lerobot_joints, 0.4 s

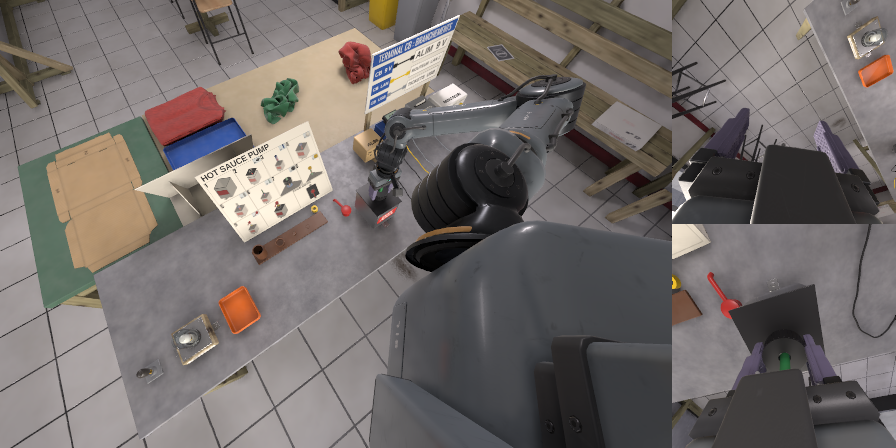R joints 103 130 -134 116 -62 -22 125, 104 -544 968, 0 0 -100, -78 -63 0, 54. L joints -28 130 30 117 -69 28 142, 423 358 1284, 0 0 -100, 0 -100 0, 94. Torso joints 766. Base. Head -79 66. Camera 171 -59 1716, 8 -40 -91, -98 -19 0
{"right_j1.pos": 102.8, "right_j2.pos": 130.0, "right_j3.pos": -133.5, "right_j4.pos": 116.0, "right_j5.pos": -62.5, "right_j6.pos": -21.6, "right_j7.pos": 125.1, "right_grip.pos": 57, "left_j1.pos": -28.4, "left_j2.pos": 129.8, "left_j3.pos": 29.9, "left_j4.pos": 116.7, "left_j5.pos": -68.8, "left_j6.pos": 28.0, "left_j7.pos": 142.0, "left_grip.pos": 100, "t1.pos": 765.8, "forward.pos": 0.0, "left.pos": 0.0, "turn_left.pos": 0.0, "pan.pos": -79.1, "tilt.pos": 65.7}

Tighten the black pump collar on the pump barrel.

{"right_j1.pos": 103.0, "right_j2.pos": 130.1, "right_j3.pos": -133.5, "right_j4.pos": 116.0, "right_j5.pos": -62.7, "right_j6.pos": -21.7, "right_j7.pos": 127.0, "right_grip.pos": 77, "left_j1.pos": -28.3, "left_j2.pos": 129.8, "left_j3.pos": 29.9, "left_j4.pos": 116.7, "left_j5.pos": -68.8, "left_j6.pos": 28.0, "left_j7.pos": 142.0, "left_grip.pos": 100, "t1.pos": 765.8, "forward.pos": 0.0, "left.pos": 0.1, "turn_left.pos": 0.0, "pan.pos": -79.1, "tilt.pos": 65.7}
